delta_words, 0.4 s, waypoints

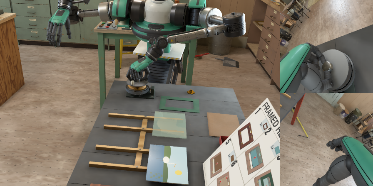R -342 399 1312, 0 100 0, -28 0 -96, 96, tips 15 -12 123, 21 106 124, 4 106 125, -13 107 122, -28 104 102. L 6 577 1247, 1 100 2, 97 -1 24, 9, tips 17 -30 106, 18 -63 107, 6 -44 64, -10 -41 57, -22 -41 52. Base. Camera 644, 1 45 89, 100 -3 0

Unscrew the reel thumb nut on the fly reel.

R right 0 L right 1 down 1 away 3 tipnear 1 ccw 44 close 9t502492497i502507497m500499498r499498499l500499498 B500500500
